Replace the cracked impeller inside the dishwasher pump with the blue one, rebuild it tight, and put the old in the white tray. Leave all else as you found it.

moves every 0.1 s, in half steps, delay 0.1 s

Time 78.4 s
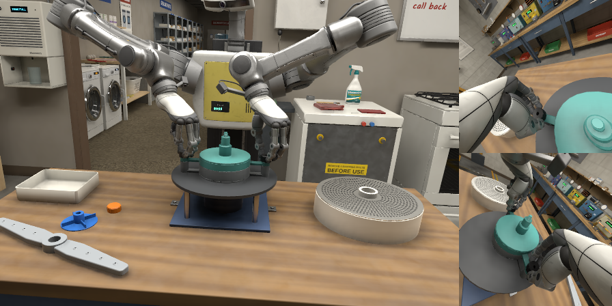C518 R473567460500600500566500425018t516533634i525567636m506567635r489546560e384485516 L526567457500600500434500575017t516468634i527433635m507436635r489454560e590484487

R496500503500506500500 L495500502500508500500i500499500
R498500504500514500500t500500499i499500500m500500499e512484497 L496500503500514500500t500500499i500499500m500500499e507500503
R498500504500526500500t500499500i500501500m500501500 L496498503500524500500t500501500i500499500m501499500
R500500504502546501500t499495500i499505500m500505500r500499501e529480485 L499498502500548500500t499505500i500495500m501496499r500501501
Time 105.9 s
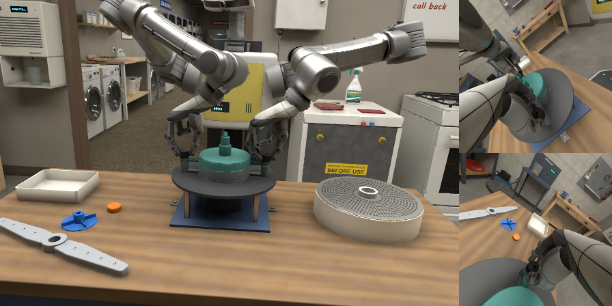C518 R473567460500600501400500499018t516532634i526566636m506567635r489545562e430480493 L525567456501600500600499501018t516467634i526433635m507433636r489456564e620492500

R498500504498428499500t501522493r500501499 L501500503497426501500t501481494r500499497e495432533
R498500504498432499500t501522493i497486495r500502499 L501500503499432502500t501481494r500499498
R498498504500430500500t501521493 L500500504500432500500t501481494e509500509
R500500504500428500500t501522493 L500500504500430500500t501481494r500498499
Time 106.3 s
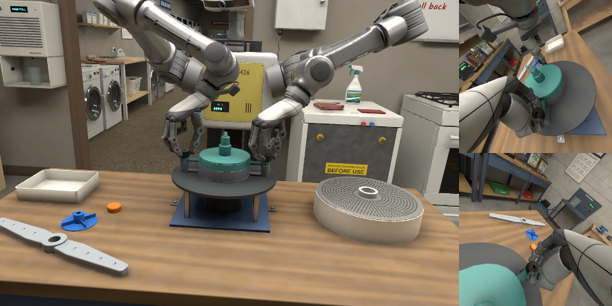C518 R473567460499600500413500450018t515532634i526566636m506566635r489547560e424476497 L525567456500600501587499549018t516467634i526433635m507433635r489455561e621484506

R500500504500424500500t501522493e448488524 L501500503498424499500t501481494
R498498504499410497500t501522493 L500500504498410499500t501481494
R498498504501398498500t501522493 L498500504498396499500t501481494
R498498504501390498500t501522493e398512546 L499500502498390499500t501481494i497511496e434498448
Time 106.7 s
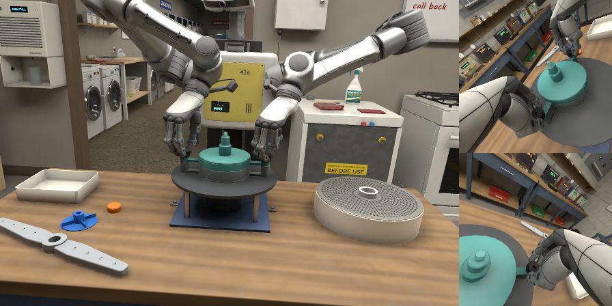C518 R473567460499600500458500409018t516532634i526566636m506567635r489547560e410474503 L525567457499600501542499591018t516467634i526433635m507433636r489453560e620489501

R498500504499390497500t501522493 L499498502499390497500t501481494
R497498505500392496500t501522493 L499498502499392497500t501480494e395472447
R497498505502396496500t501522493 L499498502499396497500t501480493
R500498504499412497500t501521493 L501498503498412495500t501480493i498510497
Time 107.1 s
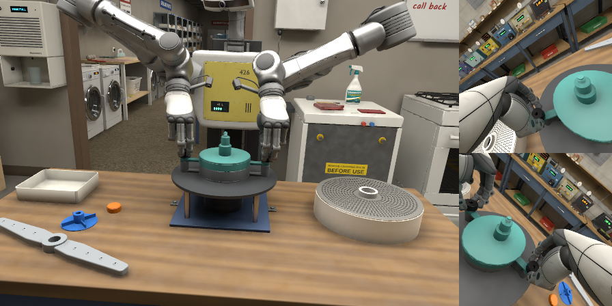C518 R473567460499600501524501403018t516532634i526567636m506567635r489547560e395478511 L525567456498600501477499597018t516468634i525434635m507434635r489453560e607486494

R501498503499432497500t500521493 L501498503500432496500t501480493
R501498503500454496500t500521493e471530510 L501498503499454497500t501479493
R501498503500472496500t500521493 L503498504499472497500t501480494
Rt500521493 L503498504499486497500t501479494i499509497
